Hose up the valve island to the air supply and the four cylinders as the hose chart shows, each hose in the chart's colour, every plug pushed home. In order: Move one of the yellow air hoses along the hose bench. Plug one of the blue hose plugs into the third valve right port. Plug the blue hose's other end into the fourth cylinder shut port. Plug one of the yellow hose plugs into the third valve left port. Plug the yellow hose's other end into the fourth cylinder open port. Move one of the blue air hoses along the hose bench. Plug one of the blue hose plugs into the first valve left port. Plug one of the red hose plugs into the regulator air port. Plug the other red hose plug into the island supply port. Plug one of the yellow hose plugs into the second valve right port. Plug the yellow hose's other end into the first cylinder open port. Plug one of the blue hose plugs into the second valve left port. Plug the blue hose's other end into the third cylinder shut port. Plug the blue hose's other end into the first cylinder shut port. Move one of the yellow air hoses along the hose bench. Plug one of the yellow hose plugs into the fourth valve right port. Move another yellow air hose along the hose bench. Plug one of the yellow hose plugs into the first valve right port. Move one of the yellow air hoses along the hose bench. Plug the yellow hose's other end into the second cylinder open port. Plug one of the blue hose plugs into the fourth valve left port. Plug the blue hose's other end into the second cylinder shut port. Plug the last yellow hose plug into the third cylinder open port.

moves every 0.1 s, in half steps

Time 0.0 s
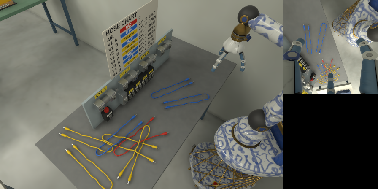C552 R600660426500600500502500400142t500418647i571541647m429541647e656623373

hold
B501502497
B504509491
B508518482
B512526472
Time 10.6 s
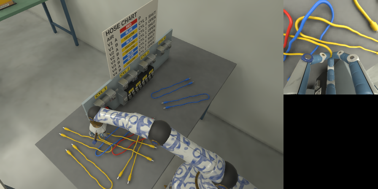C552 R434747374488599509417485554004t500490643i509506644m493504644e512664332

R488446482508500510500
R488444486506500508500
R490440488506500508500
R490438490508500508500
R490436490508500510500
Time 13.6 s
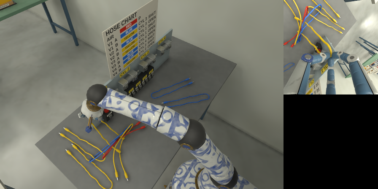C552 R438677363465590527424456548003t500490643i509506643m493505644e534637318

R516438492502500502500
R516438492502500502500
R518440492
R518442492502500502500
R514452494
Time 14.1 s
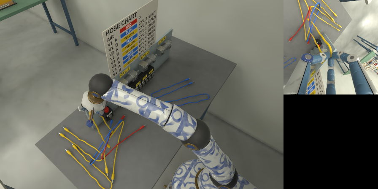C552 R442661361463589528425454547004t500490643i509506643m493505644e536635317

R510462494
R506474496500500500500
R504482498
hold
R502498500
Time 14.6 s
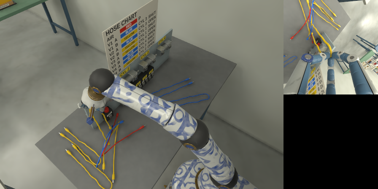C552 R444656360463589528425454547004t500490643i509506644m493505644e536635317

hold
hold
hold
R500498500
hold
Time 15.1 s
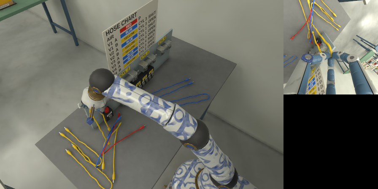C552 R444656360463589529425454547004t500490643i509506644m493505644e536635317

hold
hold
hold
hold
hold
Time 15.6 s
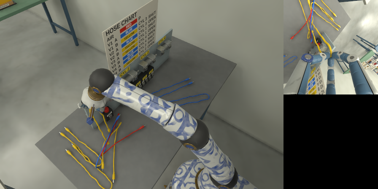C552 R444656360463589529425454547004t500490643i509506644m493505644e536635317

hold
hold
hold
hold
hold
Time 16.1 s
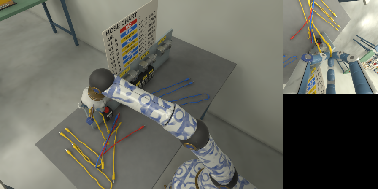C552 R444656360463589529425454547004t500490643i509506644m493505644e536635317

hold
hold
hold
hold
hold
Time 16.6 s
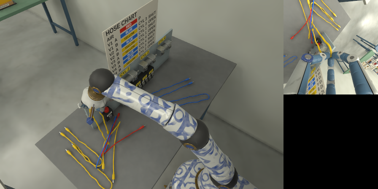C552 R444656360463589529425454547004t500490643i509506644m493505644e536635317

hold
hold
hold
hold
hold
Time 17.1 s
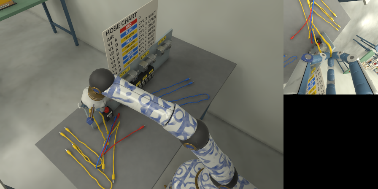C552 R444656360463589529425454547004t500490643i509506644m493505644e536635317

hold
R504502498
R508504496
R514506492498500498500
R518510488496500496500
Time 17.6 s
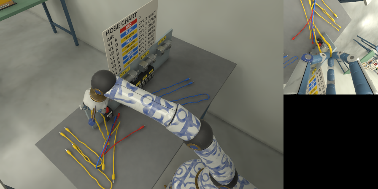C552 R446657359464589528424455547004t500490643i509506644m492505644e538634316

R524512484496500494500
R530514480496500494500
R534516478496500494500
R536516478494500494500
R536512480494500492500
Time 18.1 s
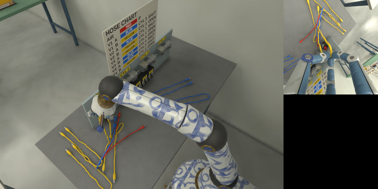C552 R454662353469592524422461549004t500490643i509506644m492505644e547629313

R540510478494500492500
R542504478494502492500
R544500478494502492500
R544498478494500492500
R546496476494500492500
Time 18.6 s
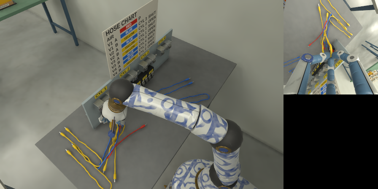C552 R466663347475595520420468551004t500490643i509506644m492505644e556626311

R548494476494500492500
R548494478494500492500
R548494478494500492500
R548496478494500490500
R546496478494500490500
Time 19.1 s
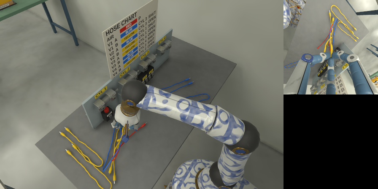C552 R480662341482597515418477553004t500490643i509506644m492505644e565623309

R546496478494500492500
R546494480494500492500
R544494480494500492500
R536496482494500494500
R528496486494500494500
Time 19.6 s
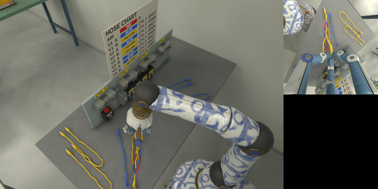C552 R491661335487599510417484554004t500490643i509506644m492505644e573622308

R520498490
R512498494
R506498498500500498500
hold
R500500500
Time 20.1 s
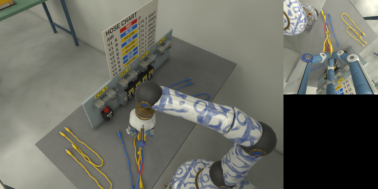C552 R493661334489599509417486554004t500490643i509506644m492505644e575622307

hold
hold
hold
R494500502
R488502504498504500500
